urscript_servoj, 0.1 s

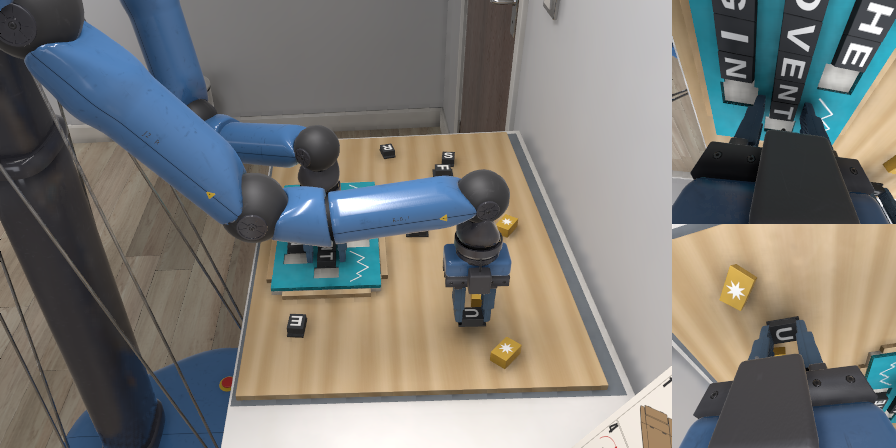R joints -3 30 65 0 -95 94, 613 -190 836, 0 0 -100, -100 3 0, 33. L joints -38 3 101 0 -104 128, 375 -15 823, 0 0 -100, 100 -1 0, 49. Torso joints 699. Base. Camera 443 -947 1590, -4 80 -60, 100 1 -6
servoj([-0.0479, 0.5232, 1.1388, -0.0009, -1.6586, 1.6485]) # right
rq_move(165) # right
servoj([-0.6645, 0.0544, 1.7708, 0.0003, -1.8226, 2.2264]) # left
rq_move(122) # left
set_torso([0.699])
set_base([0.000, 0.000, 0.0000])

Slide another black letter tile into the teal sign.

servoj([-0.0759, 0.4723, 1.2708, -0.0124, -1.7429, 1.4389]) # right
rq_move(190) # right
servoj([-0.6641, 0.0584, 1.7964, 0.0000, -1.8512, 2.2260]) # left
set_base([0.000, 0.000, -0.0003])
